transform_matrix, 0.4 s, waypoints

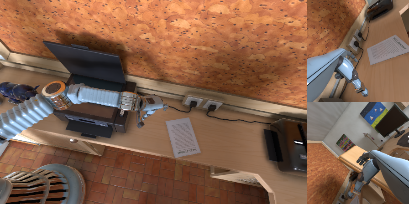R 566 -43 361, 23 97 -4, 97 -23 13, 108, tips 16 23 126, 25 155 127, 7 155 127, -11 156 122, -28 156 103. L 676 523 125, -12 -10 -99, -75 -64 16, 73, tips 16 -23 126, 16 -155 127, 7 -69 82, -9 -63 72, -21 -61 63. Camera 668 186 837, -1 49 -87, 98 17 8
right matrix: -0.113 0.966 0.234 0.566 0.068 -0.227 0.971 -0.043 0.991 0.126 -0.040 0.361; gripper: 0.108; thumb: 0.016 0.023 0.126; index: 0.025 0.155 0.127; middle: 0.007 0.155 0.127; ring: -0.011 0.156 0.122; little: -0.028 0.156 0.103
left matrix: 0.647 -0.753 -0.122 0.676 -0.763 -0.639 -0.103 0.523 0.000 0.159 -0.987 0.125; gripper: 0.073; thumb: 0.016 -0.023 0.126; index: 0.016 -0.155 0.127; middle: 0.007 -0.069 0.082; ring: -0.009 -0.063 0.072; little: -0.021 -0.061 0.063

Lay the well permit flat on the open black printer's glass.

right matrix: -0.112 0.966 0.234 0.566 0.068 -0.227 0.971 -0.042 0.991 0.125 -0.041 0.361
left matrix: 0.603 -0.787 -0.130 0.708 -0.798 -0.595 -0.098 0.527 0.000 0.163 -0.987 0.075; index: 0.017 -0.155 0.127; middle: 0.007 -0.068 0.082; ring: -0.010 -0.063 0.072; little: -0.020 -0.061 0.063
